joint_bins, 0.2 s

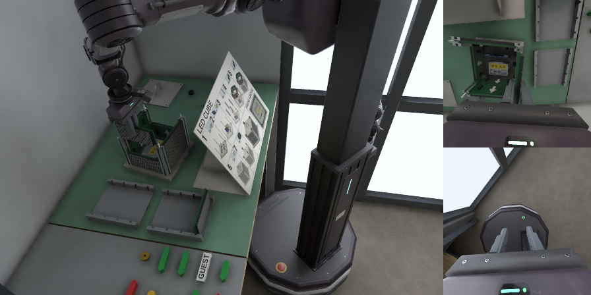R joints -2 15 -128 26 11 -15 -146, -40 -259 592, 0 0 -100, -100 0 0, 40. L joints 27 100 -62 108 -54 -2 -50, 295 497 1023, 0 0 -100, -51 86 0, 11. Torso joints 940. Base. Camera -521 695 1724, 59 -37 -72, -59 -80 -8

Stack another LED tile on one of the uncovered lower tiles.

128 128 128 128 128 128 128 93 127 126 128 127 129 127 128 0 128 128 128 128
